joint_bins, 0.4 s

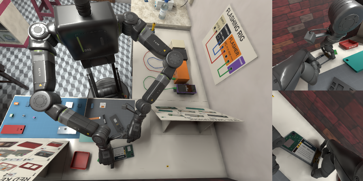R joints 73 13 -85 60 40 -63 64, 648 -67 1, 0 -1 -100, 99 -11 0, 29, tips 16 17 107, 16 78 108, 7 43 69, -10 40 61, -21 40 55. L joints 80 35 -103 89 33 -18 81, 581 36 52, 13 -48 -87, -90 30 -30, 0, tips 21 -44 80, 18 -48 124, 6 -43 74, -10 -41 67, -22 -38 60. Torso joints 319. Base. Camera 632 16 825, -38 21 -90, 31 95 9

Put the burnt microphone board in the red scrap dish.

134 129 123 131 134 126 130 36 128 128 128 128 128 128 128 128 126 128 128 127 127 128 126 129 128 128 128 128 128 128 0 128 128 128 128 128 128 128 128 128 128 128 128 128 128 128 127 128 128 128
